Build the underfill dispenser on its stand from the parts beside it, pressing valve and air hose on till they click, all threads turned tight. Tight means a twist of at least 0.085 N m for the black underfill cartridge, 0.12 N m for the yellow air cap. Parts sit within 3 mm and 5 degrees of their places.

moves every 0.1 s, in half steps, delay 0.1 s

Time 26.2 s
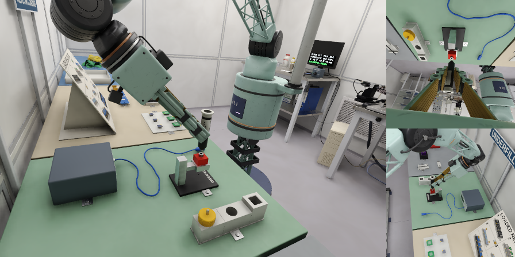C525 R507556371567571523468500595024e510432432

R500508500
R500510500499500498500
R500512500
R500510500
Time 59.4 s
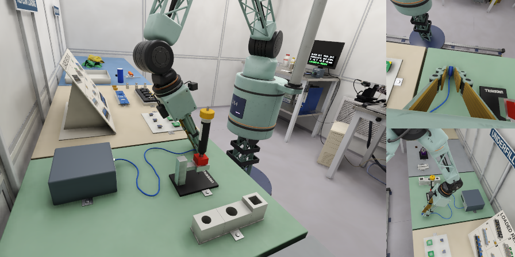C525 R512591414545587520542500409026e511415443

hold
hold
hold
hold
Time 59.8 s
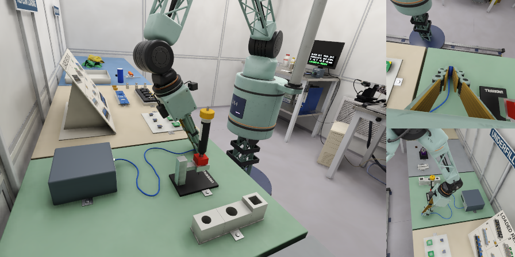C525 R512591414545587520542500409014e511416443

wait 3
R500486500
R500466500502500503500
R500432496507506519500
R501408490513510535500
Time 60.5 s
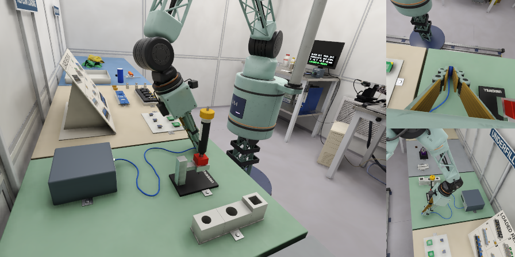C525 R512586414544587521541501409014e515409445

R504398483517512546500
R504402476519514552500
R503414472518514555500
R502420470514516555500
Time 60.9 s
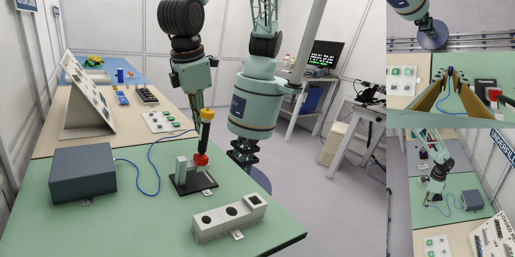C525 R512567410517595526527521406014e538391449

R504426465509516556500
R504430462508516557500
R506432461504516559500
R505434456503516560500
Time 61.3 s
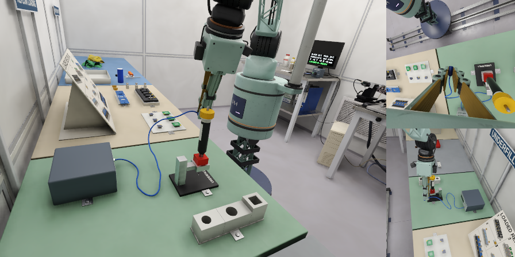C525 R513551403485594532505533406014e557383448

R507432451499514562500
R506432442494514565500
R508432434492514569500
R510432415487512572500
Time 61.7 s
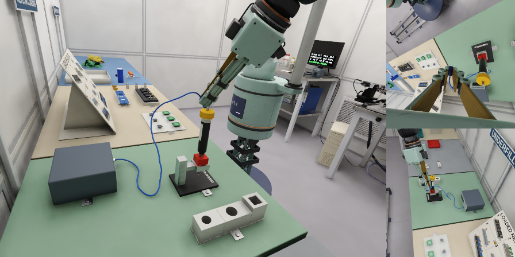C525 R514537393451581533481527406014e575383442

R512438400485508573500
R512466407485506562500
R509502425488502545500
R505522456492498529500
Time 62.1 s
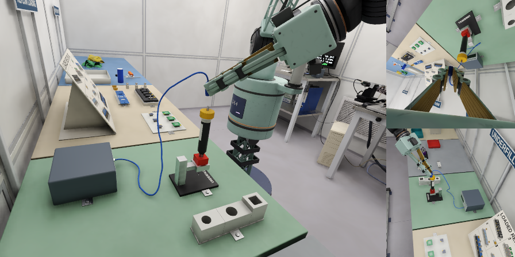C525 R516528375424557531466506406014e588396429

R503522482496496517500
R502512496
hold
hold
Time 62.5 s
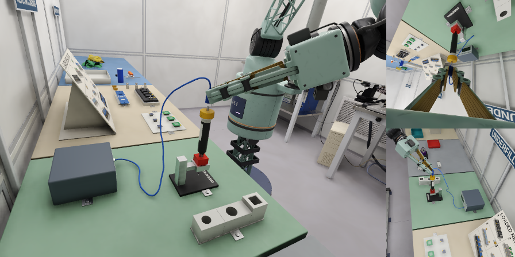C525 R517531371418550528467500405014e590400425

hold
hold
hold
hold
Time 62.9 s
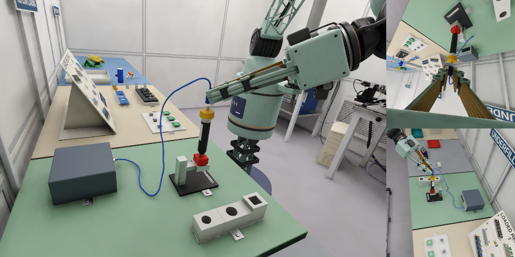C525 R517531371418550528467500406014e590400425

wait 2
R500504500
R500506500
R499510498
R500510500
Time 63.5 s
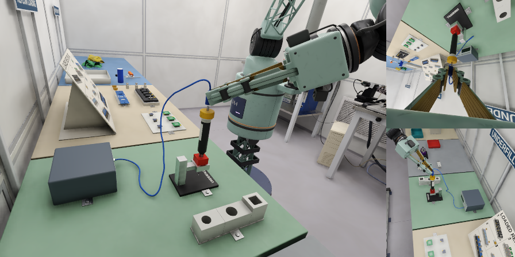C525 R517532371418550529467500406014e590401424

R500512500
R500510500
hold
R500502500
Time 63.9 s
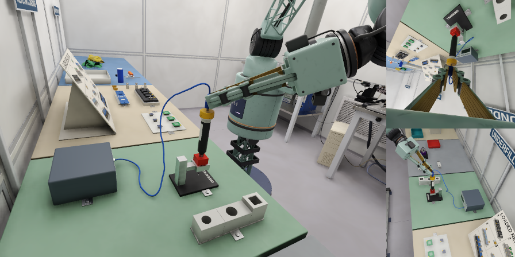C525 R517534371418550529467500406014e590402423

hold
hold
R500506500
R500512500
R500518500
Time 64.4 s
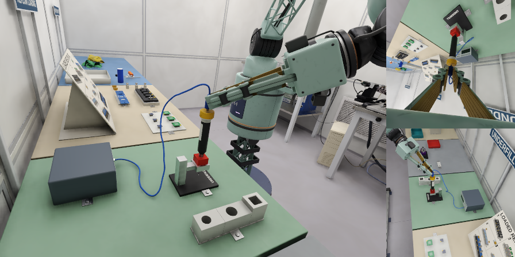C525 R517535371418550528467500406014e590402423

R500520500
R500524500
R497528499
R498530501
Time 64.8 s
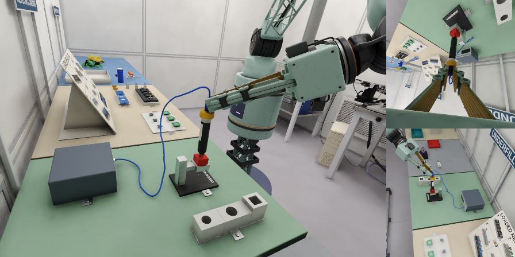C525 R517536371417548529467499406014e590405421

hold
R498532501497500492500
hold
hold
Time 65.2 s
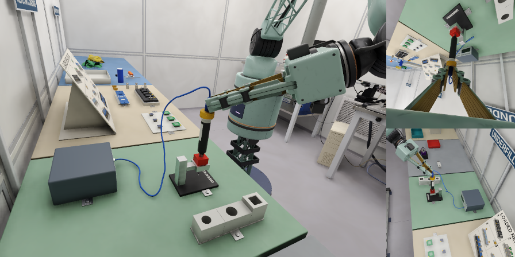C525 R517536371416547529467499406014e591405420

R497520502
R497510502
R497502502
R498496501
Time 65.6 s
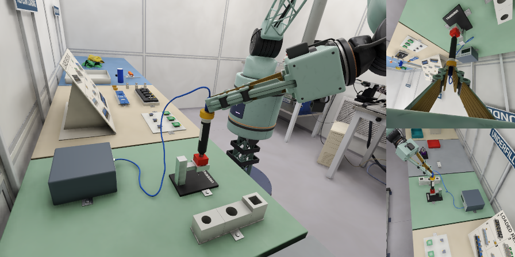C525 R517536371418549528467499406014e590404422

hold
R500496500
R500496500
hold
R500496500500500500514
